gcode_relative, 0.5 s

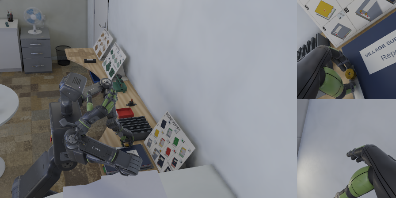R 139 -297 1512, 32 76 56, 75 -56 34, 96, tips 15 -12 123, 21 106 124, 4 106 125, -13 107 122, -28 104 102. L 420 106 849, 1 0 -100, -100 -9 -1, 33, tips 15 -23 124, 23 -72 125, 6 -71 125, -10 -42 58, -22 -41 52. Base. Camera -92 -1352 2117, 35 80 -50, 93 -34 10

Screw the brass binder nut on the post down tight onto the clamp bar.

T1 G91 G1 X0.5 Y-1.1 Z-0.2
T2 G91 G1 X-1.0 Y-3.2 Z0.5 A-0.3 B0.1 C61.9 S36.1
T2 M100 (index) -0.5 3.1 0.0
T2 M100 (middle) 0.0 1.3 0.0
T2 M100 (ring) 0.3 0.9 5.0
T2 M100 (little) -0.6 0.1 4.0
